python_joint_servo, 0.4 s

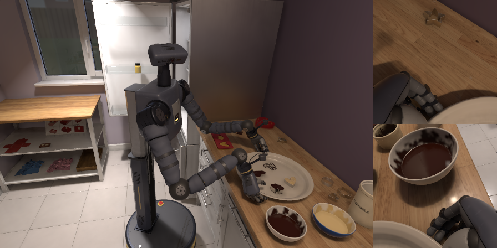R joints 31 24 -36 101 4 -95 140, 612 -200 24, 63 33 -70, 5 -92 -39, 57, tips 15 -12 123, 21 59 125, 4 60 125, -12 50 118, -25 51 105. L joints 29 13 -24 94 -1 -87 119, 648 178 22, 56 -44 -70, -21 -90 39, 57, tips 15 12 123, 21 -60 125, 4 -60 126, -12 -50 118, -25 -50 106. Torso joints 772. Base. Camera 434 -1012 764, -22 86 -45, 97 26 2
right.servo_j([0.537, 0.412, -0.624, 1.768, 0.069, -1.661, 2.446])
right.gripper.move(0.057)
right.move_thumb(0.015, -0.012, 0.123)
right.move_index(0.021, 0.059, 0.125)
right.move_middle(0.004, 0.060, 0.125)
right.move_ring(-0.012, 0.050, 0.118)
right.move_little(-0.025, 0.051, 0.105)
left.servo_j([0.508, 0.223, -0.412, 1.635, -0.017, -1.517, 2.077])
left.gripper.move(0.057)
left.move_thumb(0.015, 0.012, 0.123)
left.move_index(0.021, -0.060, 0.125)
left.move_middle(0.004, -0.060, 0.126)
left.move_ring(-0.012, -0.050, 0.118)
left.move_little(-0.025, -0.050, 0.106)
torso.move(0.772)
base.move(0.000, 0.000, 0.000)

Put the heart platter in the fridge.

right.servo_j([0.609, 0.371, -0.646, 1.629, 0.076, -1.600, 2.437])
right.gripper.move(0.056)
right.move_index(0.021, 0.060, 0.125)
right.move_middle(0.004, 0.059, 0.125)
right.move_little(-0.024, 0.050, 0.106)
left.servo_j([0.600, 0.216, -0.475, 1.494, 0.011, -1.461, 2.120])
